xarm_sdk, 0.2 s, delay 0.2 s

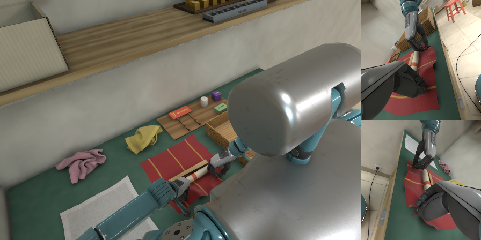R 342 -92 14, 0 1 -100, 53 85 0, 0, tips 16 41 122, 21 56 124, 4 57 124. L 338 89 15, 0 0 -100, -53 85 0, 0, tips 14 -43 124, 21 -52 126, 4 -50 125. Base. Camera -37 298 794, 64 -38 -66, -55 -83 -6
right.set_servo_cartesian([341.8, -92.3, 13.6, 179.7, -0.2, 148.3])
right.set_gripper_position(0)
right.move_thumb(15.9, 41.4, 122.1)
right.move_index(21.0, 55.6, 123.7)
right.move_middle(4.1, 56.6, 124.1)
left.set_servo_cartesian([338.0, 89.0, 15.4, -179.8, 0.1, -148.1])
left.set_gripper_position(0)
left.move_thumb(14.3, -42.5, 124.3)
left.move_index(21.5, -51.7, 125.5)
left.move_middle(4.0, -50.1, 125.5)
base.move(0.0, 0.0, 0.0)

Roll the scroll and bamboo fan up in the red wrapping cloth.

right.set_servo_cartesian([341.8, -92.4, 13.4, 179.8, -0.2, 148.3])
right.move_thumb(16.8, 47.2, 119.9)
right.move_index(20.7, 51.4, 122.2)
right.move_middle(4.1, 55.2, 123.6)
left.set_servo_cartesian([338.0, 89.0, 17.9, -179.8, 0.1, -148.1])
left.move_thumb(14.4, -37.1, 123.7)
left.move_index(22.0, -56.3, 125.5)
left.move_middle(3.7, -56.1, 125.0)
base.move(0.0, -0.1, 0.0)
